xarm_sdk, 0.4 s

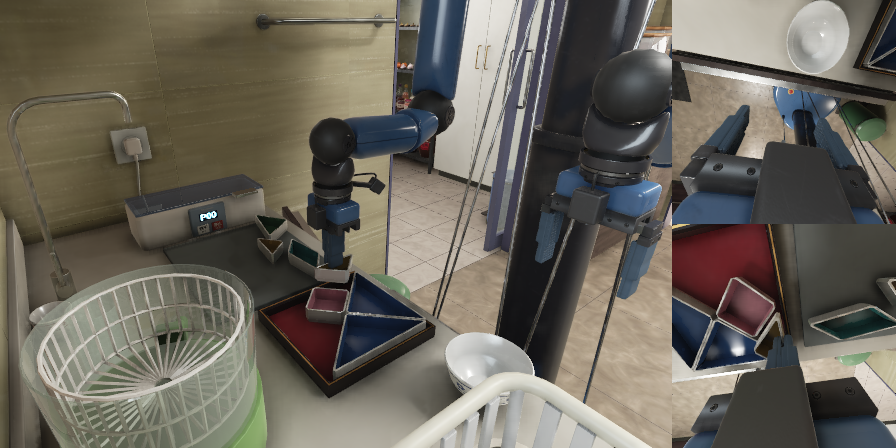R 414 -136 76, 0 -1 -100, 2 -100 1, 2. L 275 230 186, 0 0 -100, 0 -100 0, 94. Base. Camera 800 427 473, -52 -74 -43, -82 58 -1
right.set_servo_cartesian([413.6, -136.0, 75.9, 179.6, -0.1, 1.0])
right.set_gripper_position(20)
left.set_servo_cartesian([274.6, 229.7, 185.6, -180.0, 0.0, 0.0])
left.set_gripper_position(850)
base.move(0.0, 0.0, 0.0)

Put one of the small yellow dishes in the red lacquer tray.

right.set_servo_cartesian([411.9, -136.5, 62.3, 179.6, -0.1, 0.8])
right.set_gripper_position(4)
left.set_servo_cartesian([274.8, 229.7, 185.5, -180.0, 0.0, 0.0])
